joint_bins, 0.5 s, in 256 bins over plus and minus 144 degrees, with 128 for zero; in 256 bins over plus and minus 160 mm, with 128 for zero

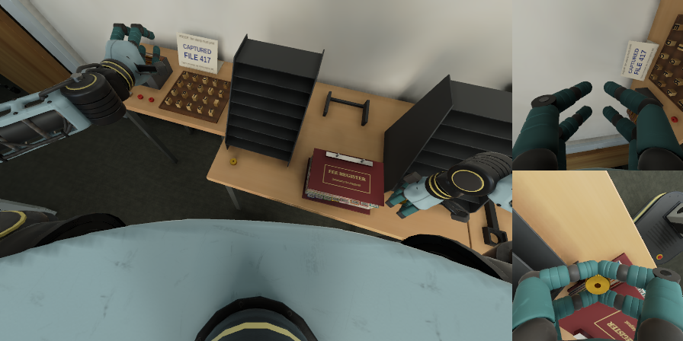R joints 61 108 -94 132 74 -61 -103, 266 -409 80, 1 -1 -100, -66 75 -1, 0, tips 19 -5 108, 19 6 107, -19 6 108, -19 -6 108. L joints 44 86 -55 135 -3 -48 90, 550 301 333, 99 0 -17, -17 0 -99, 13, tips 19 15 131, 19 -15 131, -19 -15 131, -19 15 131. Torso joints 700. Base. Head 4 67. Camera 110 4 616, 39 2 -92, 6 -100 0

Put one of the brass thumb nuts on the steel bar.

127 115 137 127 129 119 88 0 128 128 128 128 128 128 128 128 128 128 128 128 128 128 128 128 128 128 128 31 128 128 128 128 128 128 128 128 128 128 128 128 128 128 128 128 128 128
